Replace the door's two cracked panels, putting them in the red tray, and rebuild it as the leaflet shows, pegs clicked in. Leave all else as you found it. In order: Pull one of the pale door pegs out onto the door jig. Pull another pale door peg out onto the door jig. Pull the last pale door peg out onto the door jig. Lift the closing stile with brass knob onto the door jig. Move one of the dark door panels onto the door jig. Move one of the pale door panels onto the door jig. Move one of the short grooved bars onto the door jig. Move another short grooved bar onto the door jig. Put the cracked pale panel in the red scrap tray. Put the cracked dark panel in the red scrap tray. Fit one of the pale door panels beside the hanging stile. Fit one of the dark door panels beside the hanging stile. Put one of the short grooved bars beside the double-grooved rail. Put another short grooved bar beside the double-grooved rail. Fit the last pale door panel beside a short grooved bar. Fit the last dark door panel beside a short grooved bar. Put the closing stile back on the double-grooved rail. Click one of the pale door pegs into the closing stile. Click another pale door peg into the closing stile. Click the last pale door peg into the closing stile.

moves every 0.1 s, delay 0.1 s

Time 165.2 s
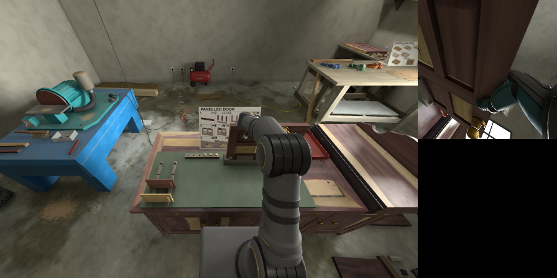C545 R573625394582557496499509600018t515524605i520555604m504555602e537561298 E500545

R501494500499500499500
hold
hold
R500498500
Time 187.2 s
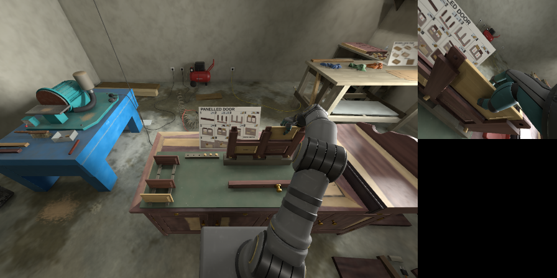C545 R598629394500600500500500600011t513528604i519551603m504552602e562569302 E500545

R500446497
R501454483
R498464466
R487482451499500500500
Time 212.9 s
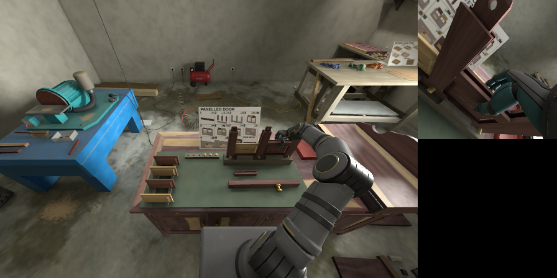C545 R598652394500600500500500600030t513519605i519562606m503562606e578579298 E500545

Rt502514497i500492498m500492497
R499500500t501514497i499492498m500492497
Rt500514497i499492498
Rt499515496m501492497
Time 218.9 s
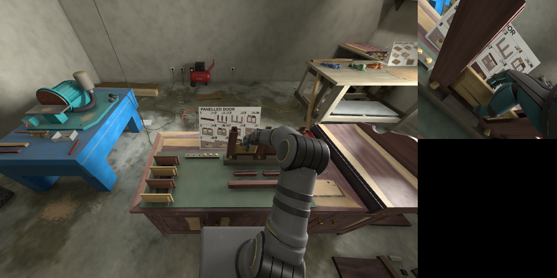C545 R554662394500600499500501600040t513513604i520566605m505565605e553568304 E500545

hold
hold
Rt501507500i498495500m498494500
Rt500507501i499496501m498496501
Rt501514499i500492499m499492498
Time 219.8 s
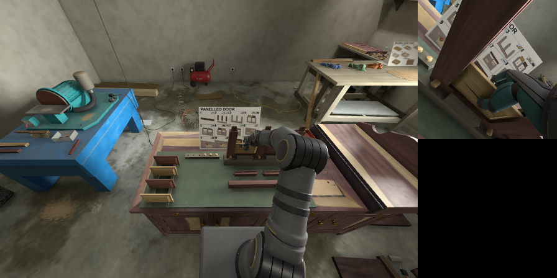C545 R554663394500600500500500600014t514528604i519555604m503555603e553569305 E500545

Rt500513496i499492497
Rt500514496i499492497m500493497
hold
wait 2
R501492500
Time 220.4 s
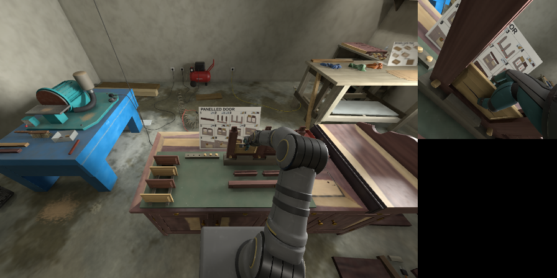C545 R554663394500600500500500600011t514529604i519553603m503553602e553569305 E500545

R501482500
R501468500
R500458500
R500451500
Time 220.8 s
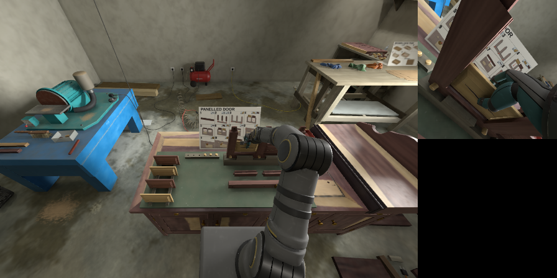C545 R554656394500600500500500600011t514529604i518553603m503553602e553567303 E500545

R500449500
R501449500
R501449500
R501448501
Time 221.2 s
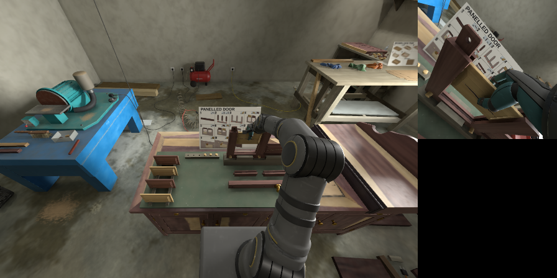C545 R554638394500600500500500600011t514529604i518553603m503553602e551561297 E500545

R500449500
R500449500
R500450498
R501453490
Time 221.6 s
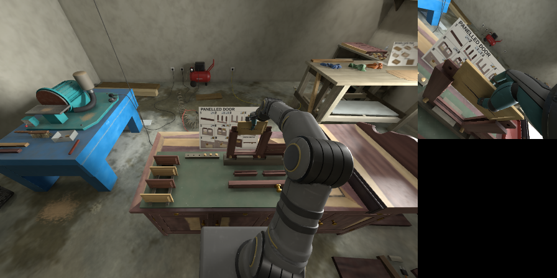C545 R554620394500600500500500600011t514529604i518553603m503553602e549558292 E500545

R501459478
R501473463
R501487455
R500497458500500500500
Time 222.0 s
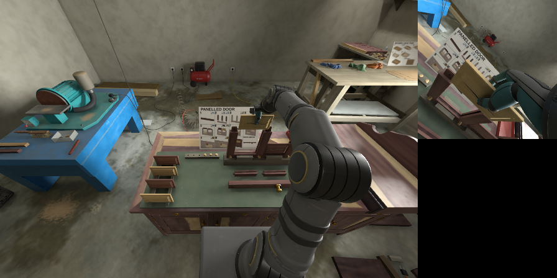C545 R554608387500600500500500600011t514529604i518553603m503552602e546553283 E500545

R500501469
R500501483
R501501493
hold
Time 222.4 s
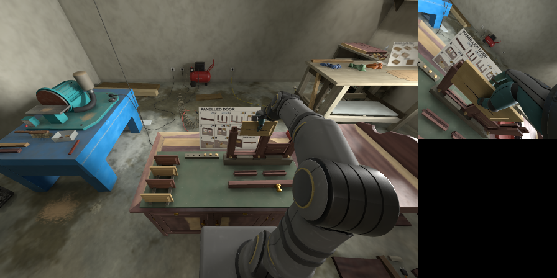C545 R554607375500600501500499600011t514529604i518553603m503552602e542549272 E500545

hold
hold
B500498500
B500491500
B500481500
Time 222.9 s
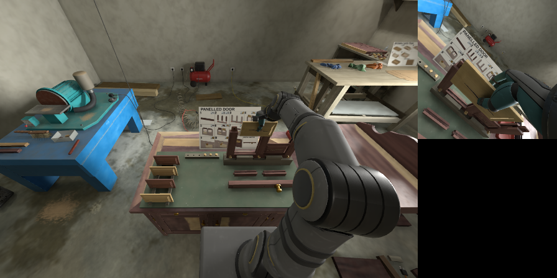C545 R554607374500600500500500600011t514529604i518553603m503552602e542549272 E500545

B500470500
B501460500
B501452500
B501444500
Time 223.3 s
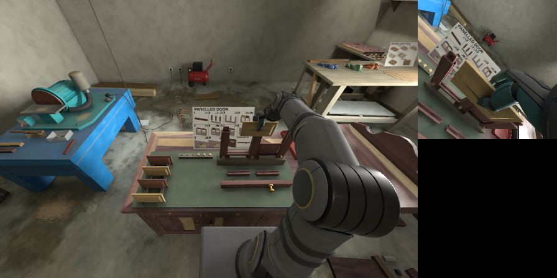C545 R554607374500600500500500600011t514529604i518553603m503552602e540549272 E500545

B500438500
B500433500
B500429500
B501427500
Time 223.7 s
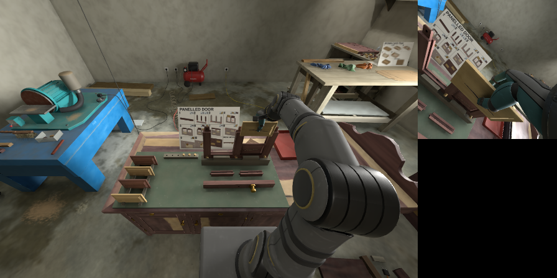C545 R554607374500600500500500600011t514529604i518553603m503552602e539549272 E500545

B501427500
B501429500
B500432500
B500436500
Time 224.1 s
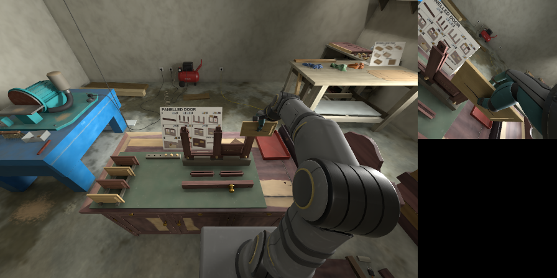C545 R554607374500600500500500600011t514529604i518553603m503552602e538549272 E500545

B501442500
B501450500
B500458500
B500467500
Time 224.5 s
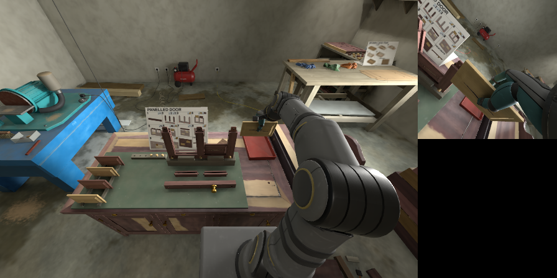C545 R554608374500600500500500600011t514529604i518553603m503552602e539549272 E500545

B500478500
B500489500
hold
hold
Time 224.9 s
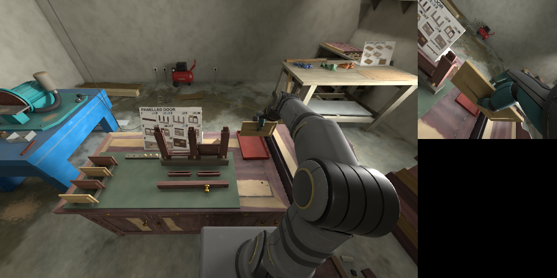C545 R554607374500600500500500600011t514529604i518553603m503552602e541549272 E500545

hold
hold
R501501502501501500500
R504511508505504499500
R508525516510508499500
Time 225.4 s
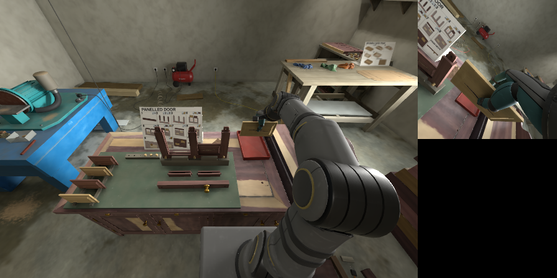C545 R554607375500600500500500600011t514529604i518553603m503552602e542549272 E500545

R514541527515512498500
R518552535519514498500
R519558540521512498500
R518560542521508498500
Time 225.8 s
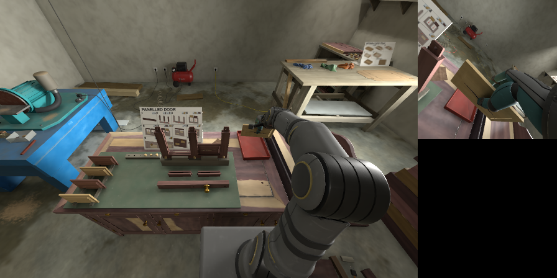C545 R557617381502599513510487599011t514529604i518552603m503552602e544551278 E500545

R519559543520503498500
R521558544518499498500
R524558545515494499500
R524557546514490498500
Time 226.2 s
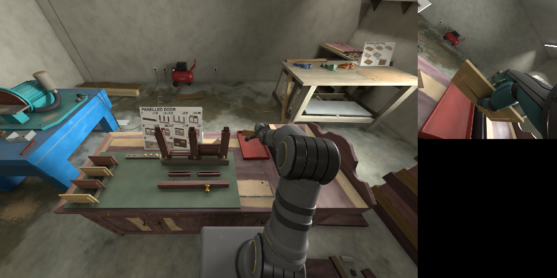C545 R564638397506593536518464591011t514529605i518552603m503552602e547560296 E500545

R524557547513487499500
R523556547512486498500
R522554544511486499500
R520550538510488499500
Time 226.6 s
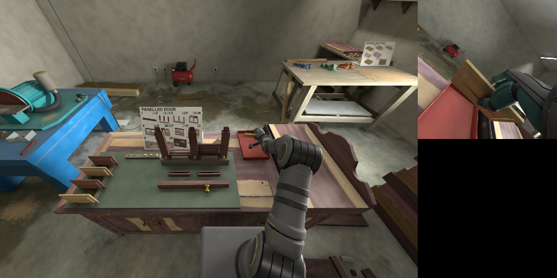C545 R573661417502585552505448585011t514528605i518552603m503552602e561583313 E500545

R515542524507491499500
R509533512
R504519504
hold
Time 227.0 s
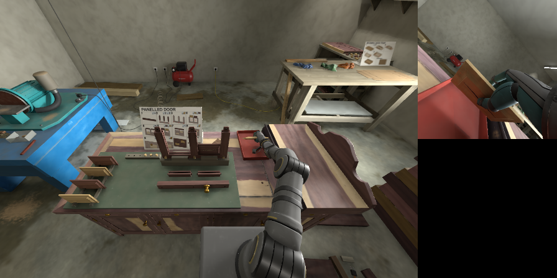C545 R578677427496581559494441580011t514528605i518552603m503552602e567608318 E500545

R500501500501500500500
R500499500
hold
hold
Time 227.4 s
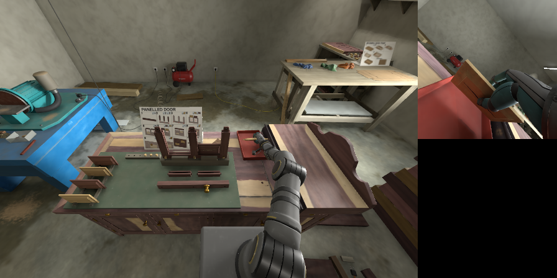C545 R578679428496580560493440580011t514528605i518552603m503552602e567611318 E500545

hold
R500507500
R500515499
R500521499
R500521499499499500500
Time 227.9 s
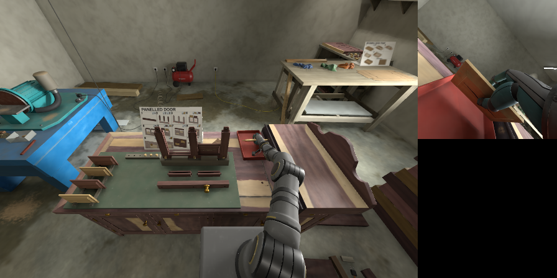C545 R578683427496580560494440580011t514528605i518552603m503552602e567613318 E500545

R500520499
R500517499
R500511499500500499500
hold
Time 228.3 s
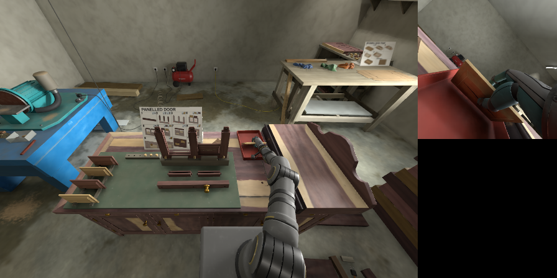C545 R578689427495581559493441580011t514528605i518552603m503552602e566621318 E500545

hold
hold
Rt500507498i500496499m500497499
Rt501500500i500499500m500499500
Rt500499500i500501500m500501500
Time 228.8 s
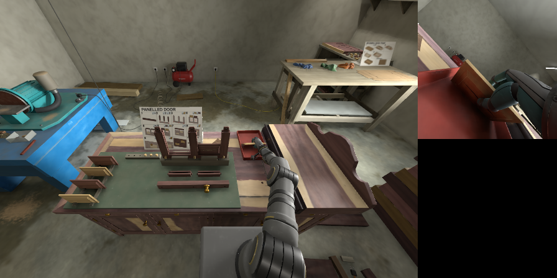C545 R578690427496581559492441580011t514528605i518552603m503552602e566622318 E500545

R500500499t500499500i500502500m500502500
R500500493t500499499i500503500m500503500
R501501485t500498499i500503500m500503500
R501502480t499488500i500511502m500510502
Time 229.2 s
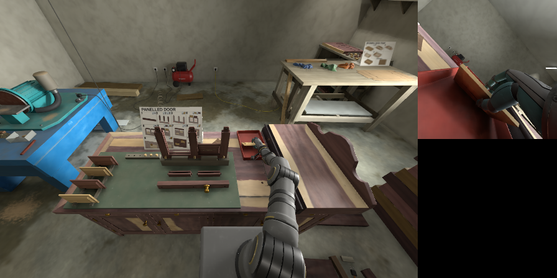C545 R578691426496581559492441580017t514525605i519555603m503554602e566621318 E500545

R501501478t499486500i501512502m501511503
R501495477m502509503
R501485476t499496500i501503501m502503501
R500471476498500500500i501499500m502501500
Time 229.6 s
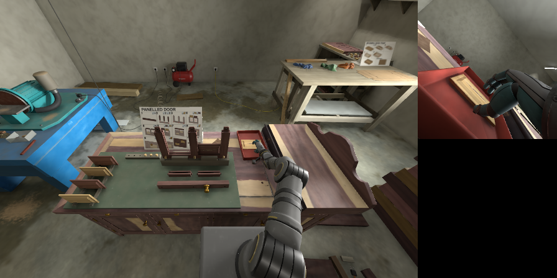C545 R579690418496581559492441580041t513512605i519566605m504565605e570614317 E500545

R496459475496501500500
R487456468489504499500t500501500i500499500
R478461459481507499500
R470468451474509498500
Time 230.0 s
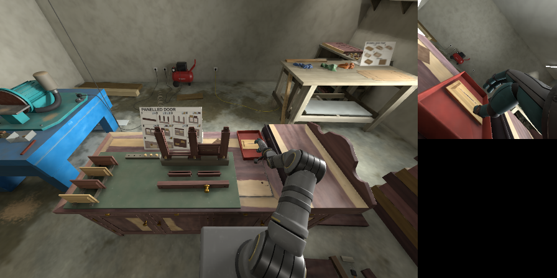C545 R576677408499585553495447585040t513513605i520565605m505565605e571594313 E500545

R466473447470510497500
R461475446469510497500
R458475447470510498500
R451474452475507499500
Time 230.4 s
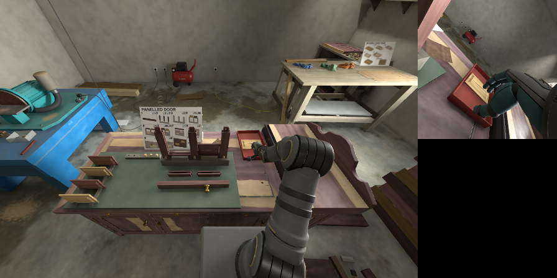C545 R565668388506598521505479598040t513513605i520565605m505566605e556569305 E500545

R445474459481504500500
R437475471492498502500
R432477483500494504500
R429479493505492505500
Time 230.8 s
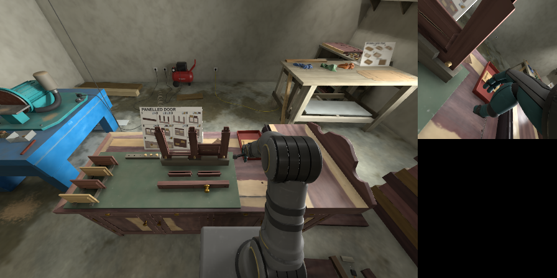C545 R545659374506600503508497600040t513513605i520565605m505566605e537557293 E500545

R427480499505492505500
R427481502501495504500
R428481505497497502500
R433483513494499501500
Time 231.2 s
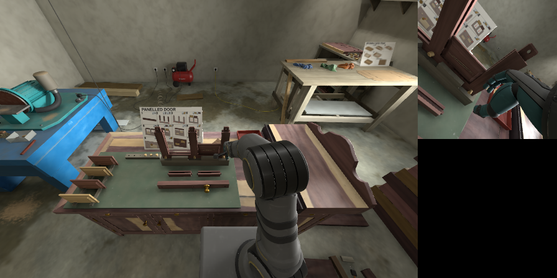C545 R519652373500600507500493600040t513513605i520565605m505566605e526555286 E500545

R442485524494500500500
R462491538
R481498546498500500500
R495509543
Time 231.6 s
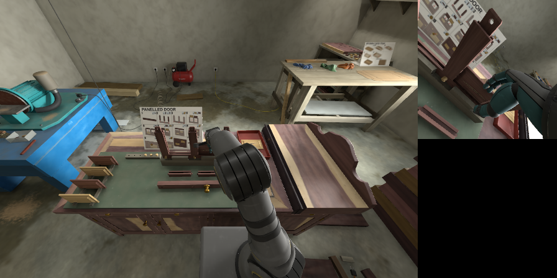C545 R501647380500600501500499600040t513513605i520565605m505566605e514560288 E500545

R500520533
R501529518
R501532508
R502531502
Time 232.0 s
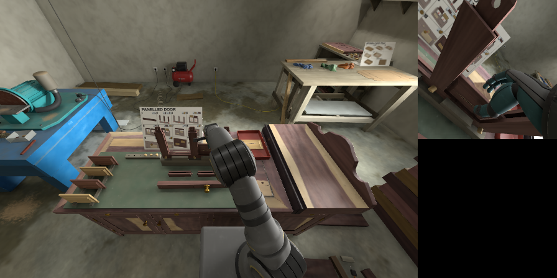C545 R499654393500600499500501600040t513513605i520565605m505566605e512568299 E500545

R502526500
R502517500
hold
hold
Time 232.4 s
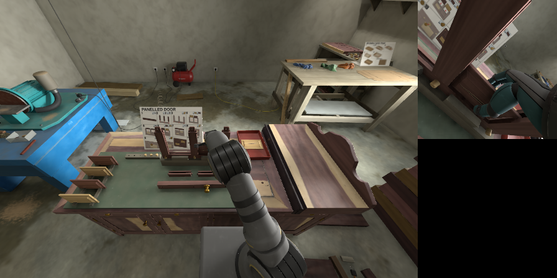C545 R499663393500600500499500600040t513513605i520565605m505566605e511572302 E500545

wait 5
R502499500
hold
hold
hold
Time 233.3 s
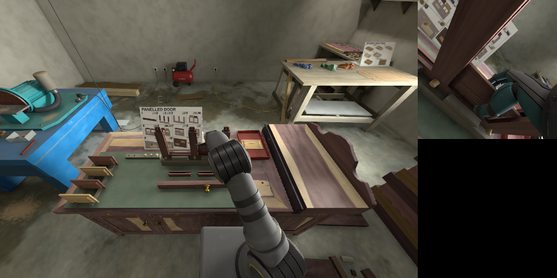C545 R500663393500600500500500600040t513513605i520565605m505566605e511572303 E500545

Rt501508500i498495500m498495500
Rt500509501i499496501m497496502
Rt501514499i500491499m498492498
Rt502515497i500491498m500492497
Rt502515497i500491498m500492497
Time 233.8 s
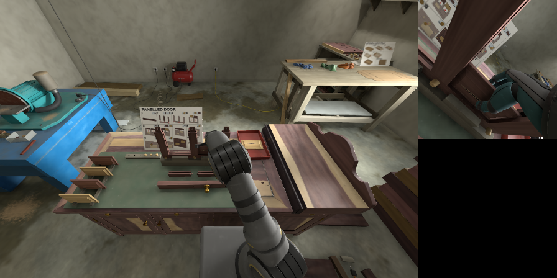C545 R500663393500600500500500600022t513524605i519558605m503559605e511572303 E500545

Rt502514496i499492498m500492497
Rt501513496i499492497m500492496
Rt500514495
Rm501493497
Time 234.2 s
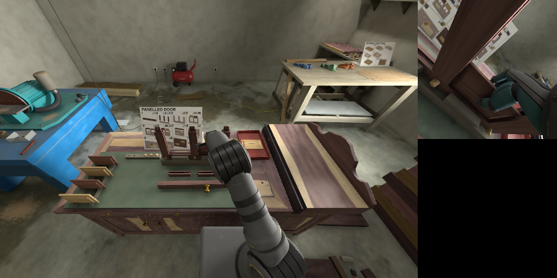C545 R500663393500600500499500600011t514529604i519553604m503553602e511572303 E500545

hold
Rt501515495i500493498
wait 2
R500491500
R500480500
R500465500
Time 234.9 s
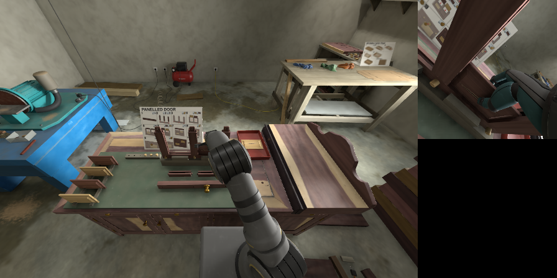C545 R500662393500600500499500600011t514529604i519553604m504553602e511572302 E500545

R501454500
R501448500
R501445500
R501445500
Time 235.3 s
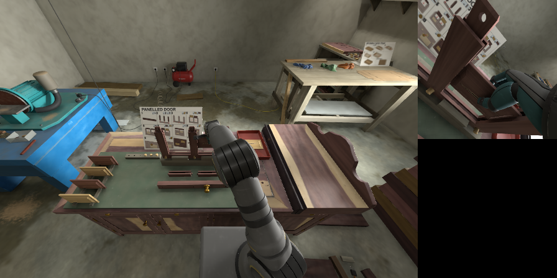C545 R499646393500600500499500600011t514529604i519553604m504553602e513566298 E500545

R501445501
R501446500
R501446500
R501446500
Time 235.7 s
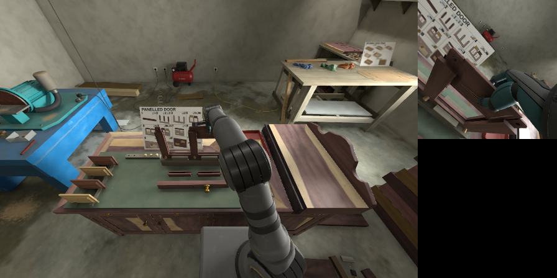C545 R499627393500600500499500600011t514530604i519553604m504553602e516561293 E500545

R501448496
R501457479
R503471460
R515494449502501499500
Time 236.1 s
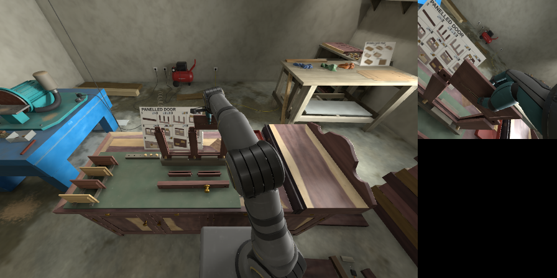C545 R499610389500600500499500600011t514530604i519553604m504553602e519558288 E500545

R529515452504501498500
R544533467506500497500
R552542483507499497500
R557546494507500497500
